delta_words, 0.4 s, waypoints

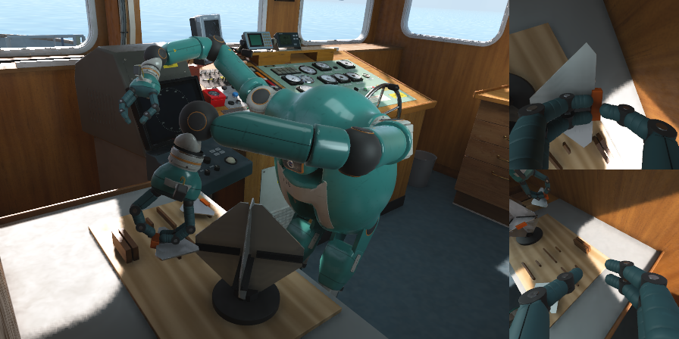R -329 340 1067, -10 63 -77, -99 0 13, 30, tips 0 -24 146, 12 23 146, -12 23 146. L -160 422 593, -31 91 -26, -93 -35 -11, 8, tips 0 16 130, 12 -9 131, -12 -9 131. Base. Camera 625, 2 41 91, 100 -5 0

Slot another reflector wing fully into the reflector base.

R right 0 close 1t500500499i500500500m500500500 L right 52 down 19 near 27 tipaway 13 ccw 19 tipright 7 close 8t500492495i500508495m500506497
